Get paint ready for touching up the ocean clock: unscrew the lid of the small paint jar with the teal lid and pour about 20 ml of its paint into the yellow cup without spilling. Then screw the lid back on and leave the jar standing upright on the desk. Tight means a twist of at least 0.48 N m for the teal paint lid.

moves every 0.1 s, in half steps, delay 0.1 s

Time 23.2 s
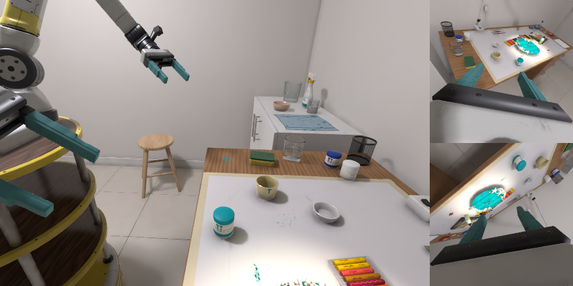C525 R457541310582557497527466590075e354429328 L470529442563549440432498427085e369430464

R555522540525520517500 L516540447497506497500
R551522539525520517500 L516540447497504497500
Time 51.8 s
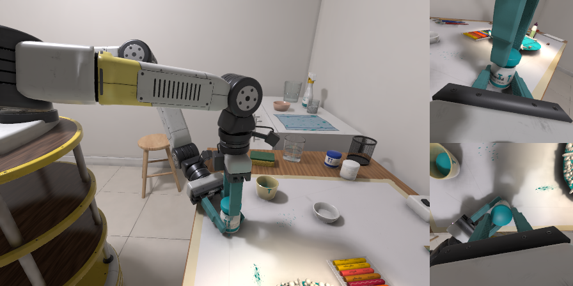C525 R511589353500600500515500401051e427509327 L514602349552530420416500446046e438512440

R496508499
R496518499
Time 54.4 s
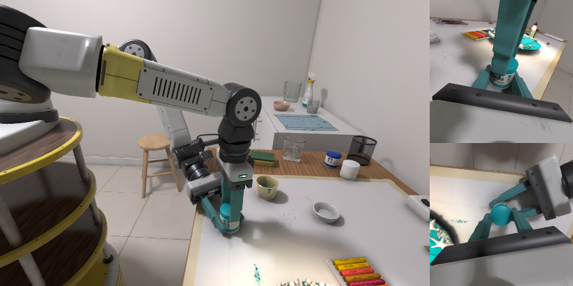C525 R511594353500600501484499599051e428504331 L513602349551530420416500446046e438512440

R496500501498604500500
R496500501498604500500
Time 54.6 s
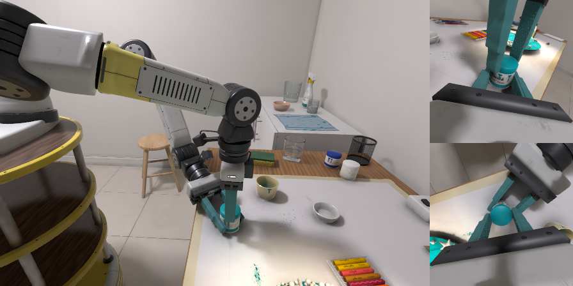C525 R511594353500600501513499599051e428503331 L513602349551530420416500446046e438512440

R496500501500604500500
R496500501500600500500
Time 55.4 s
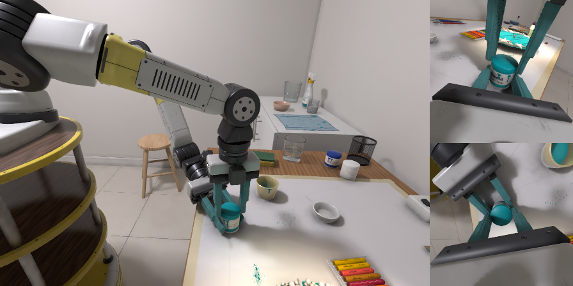C525 R511594353500600500599500515051e428500334 L513602349550530418415500448046e438512440

R498500500500530500500
R498500500500524500500 L500498500500492498500
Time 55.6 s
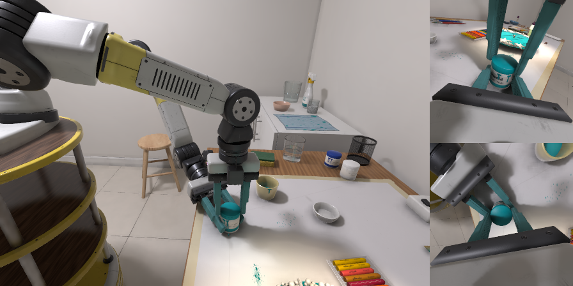C525 R511594353500600500600500505051e428499335 L513602349549530418414500448046e438512440

R498500500500516500500 L500498502500490498500
hold
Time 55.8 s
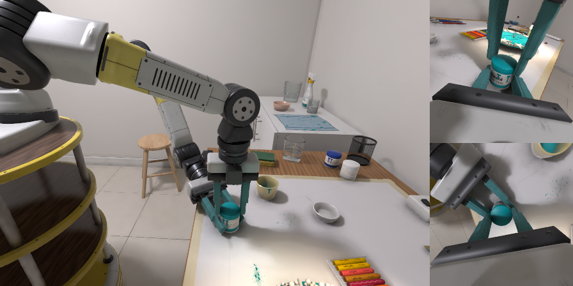C525 R511594353500600500600500500051e428499335 L513602349550530418415500448046e438512440

L500498502500492500500
hold
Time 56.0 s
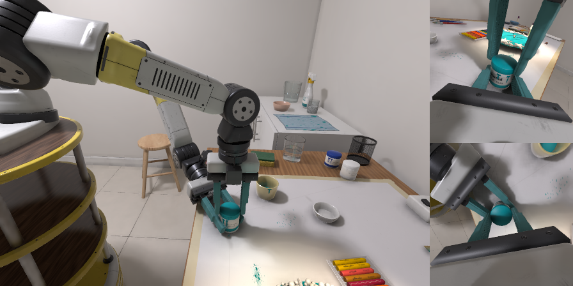C525 R511594353500600500600500499051e428499335 L513602349550530419415500448046e438512440

hold
hold
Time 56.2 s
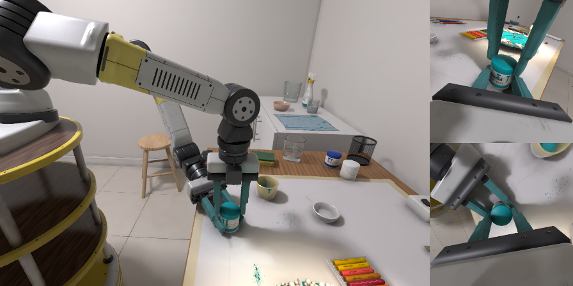C525 R511594353500600500600500499051e428499335 L513602349550530418415500448046e438512440

hold
hold
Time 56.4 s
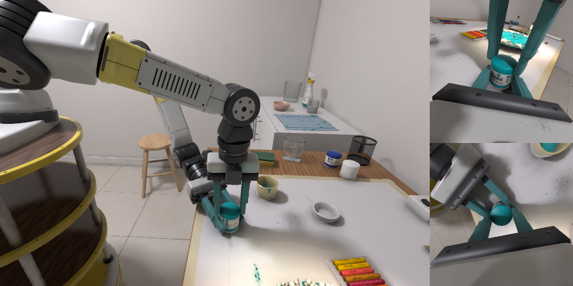C525 R511594353500600500600500499051e428499335 L513602349550530418415500448046e438512440

hold
hold
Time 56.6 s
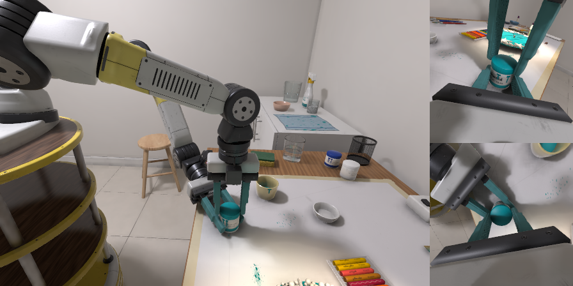C525 R511594353500600500600500499051e428499335 L513602349550530418415500448046e438512440

hold
R498498500500500500500
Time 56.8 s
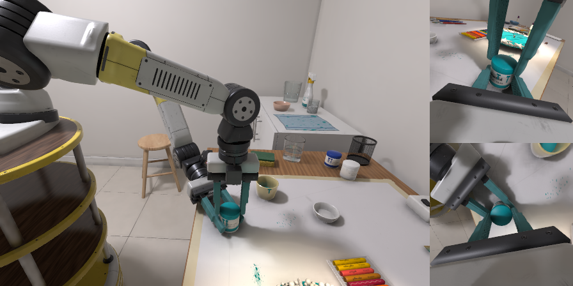C525 R511594353500600500600500499051e428499335 L513602349550530418415500448046e438512440

hold
hold
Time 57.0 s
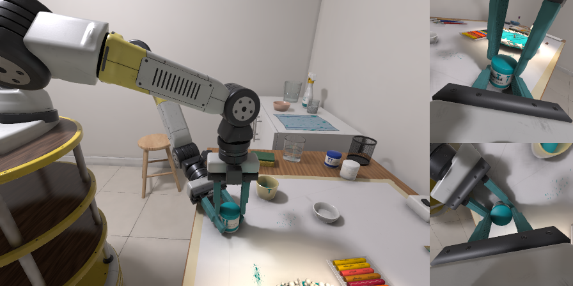C525 R511594353500600500600500501051e428499335 L513602349551530419415500447046e438512440

hold
hold
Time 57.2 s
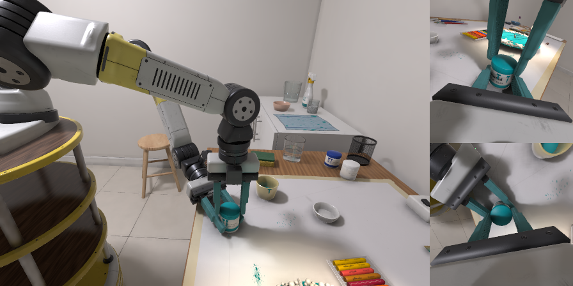C525 R511594353500600500600500501051e428499335 L513602349551530419415500447046e438512440

R498500500500504500529 L500498500500498500539
R500500500
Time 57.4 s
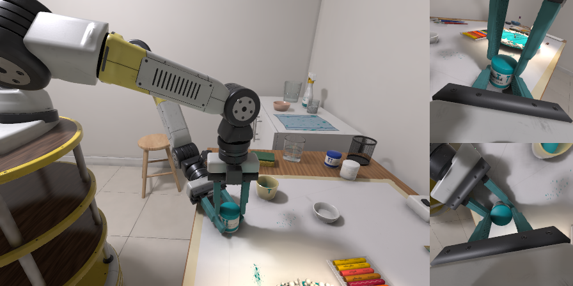C525 R511594353500600500600500501051e428499335 L513602349551530419415500447046e438512440

hold
hold
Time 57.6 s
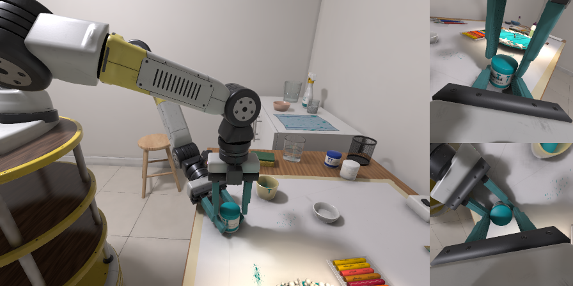C525 R511594353500600500600500500070e428500335 L513602349551530419415500447046e438512440

hold
R498494500 L497498505
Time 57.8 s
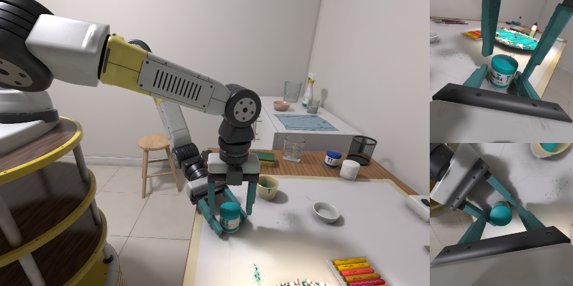C525 R511594353500600500600500499080e428500335 L513602349551530420416500446078e438512440

R498472500 L488494517
R496446501500500498500 L478486536
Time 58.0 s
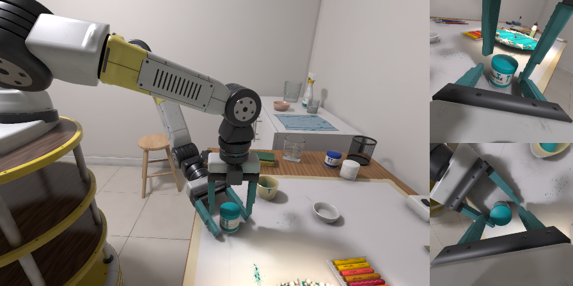C525 R511594353500600500600500499080e428500335 L513602349552530420416500446085e438512440

R490424502500498492500 L465478552502500500500
R486414501500500484500 L459470561504500501500
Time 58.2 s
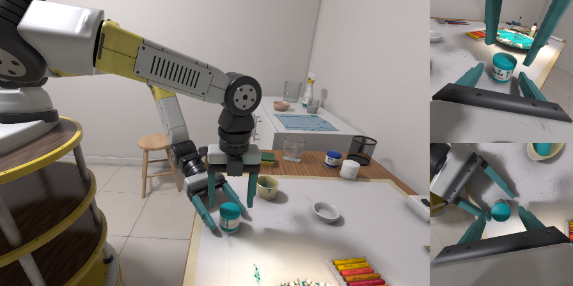C525 R511587353501600500600499500080e427496335 L510601354552530420416500446085e438509443

R481424498498500474500 L457458562508500506500
R477444499498500467500 L461446559513500509500
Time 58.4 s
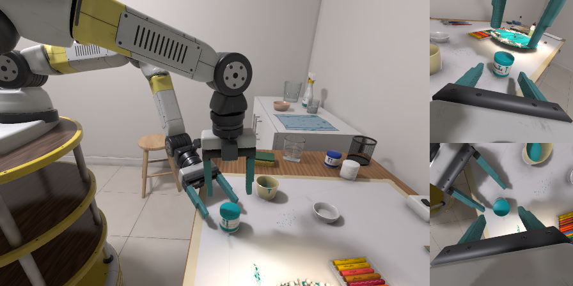C525 R510580353506600500600494499080e423486331 L507598360552531420416501446085e436503448

R475456500500500465500 L465442552517500510500
R475458500500500467500 L471444544517498510500
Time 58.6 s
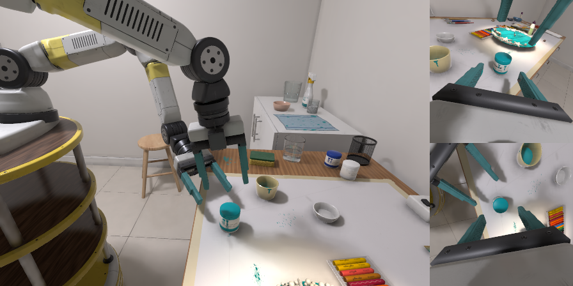C525 R507572353522598499598478500080e416475327 L502591368551538423416500445085e433493452

R476464504499500471500 L476452537517498510500
R480470503499500478500 L479460532514500509500
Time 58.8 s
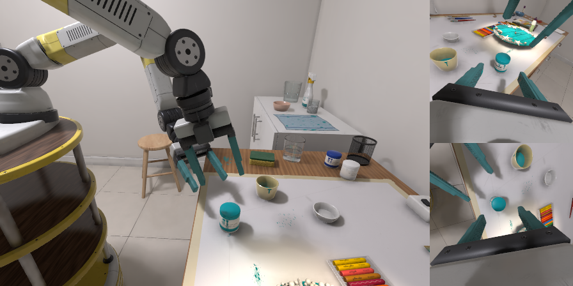C525 R505568353534594499594466500080e410465325 L499585372550545426417501444085e429483453

R486476501500500482500 L483468525510500506500
R488482501501500485500 L488474519507500504500
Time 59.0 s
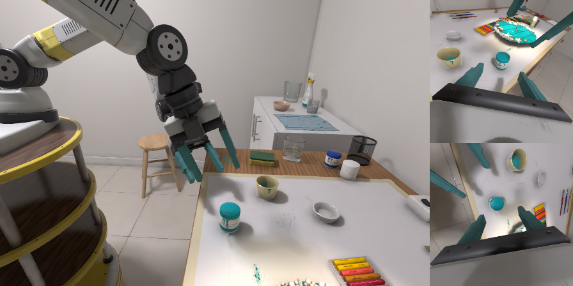C525 R503565353541591498591459500080e405459326 L497581376549550428417501444085e426475454

R492490502 L490486509505500503500
hold
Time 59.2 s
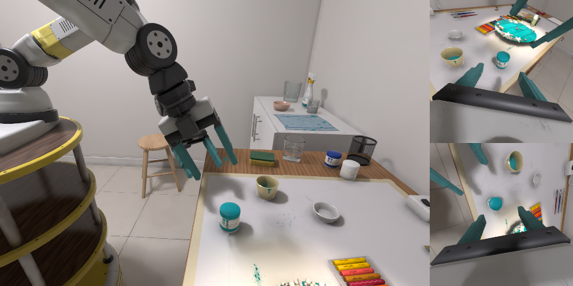C525 R502564353545589499589455500080e402455327 L496580377548552429417501444085e423471455

hold
L500498500
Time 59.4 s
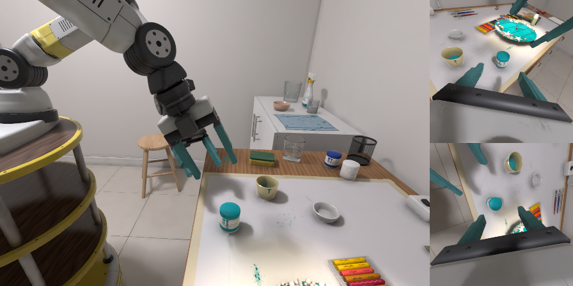C525 R502563353545589499589455500080e401455327 L496579377548553430417501444085e423470455

hold
hold
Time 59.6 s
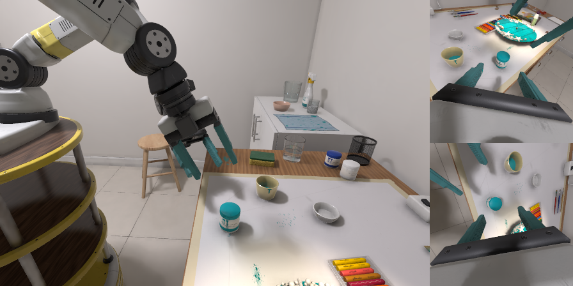C525 R502564353545589499589455500080e402455327 L496579377548553430417501444085e423470455

hold
hold
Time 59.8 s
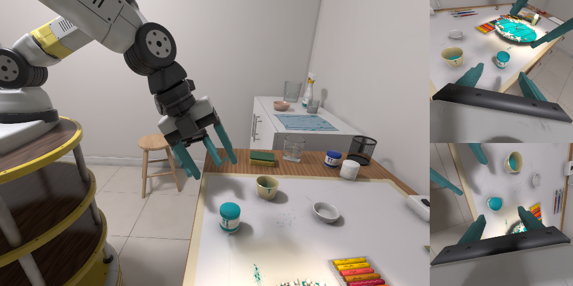C525 R502564353545589499589455500080e402455327 L496579377548553430417501444085e423470455

hold
hold
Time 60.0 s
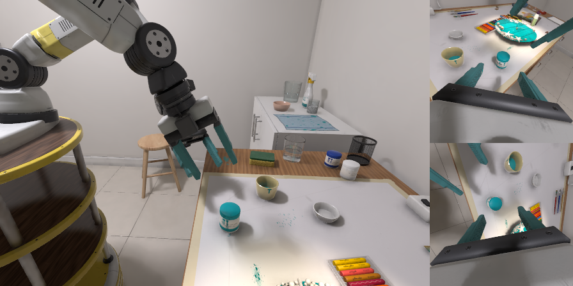C525 R502564353545589499589455500080e402455327 L496579377548553430417501444085e423470455

hold
hold
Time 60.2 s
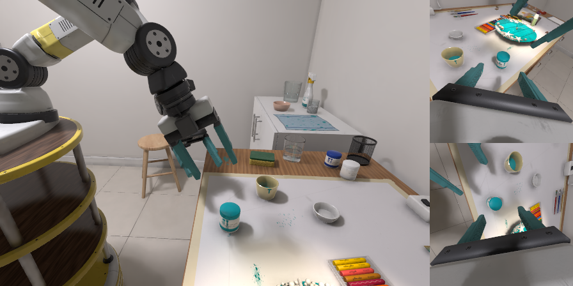C525 R502564353545589499589455500080e402455327 L496579377548553430417501444085e423470455

hold
hold
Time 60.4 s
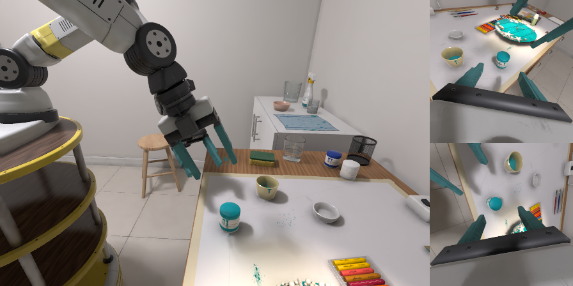C525 R502564353545589499589455500080e402455327 L496579377548553430417501444085e423470455

hold
hold
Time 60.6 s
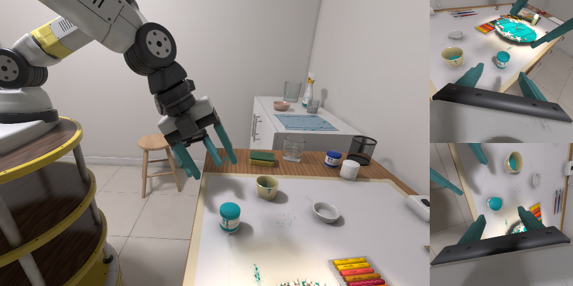C525 R502564353545589499589455500080e402455327 L496579377548553430417501444085e423470455

hold
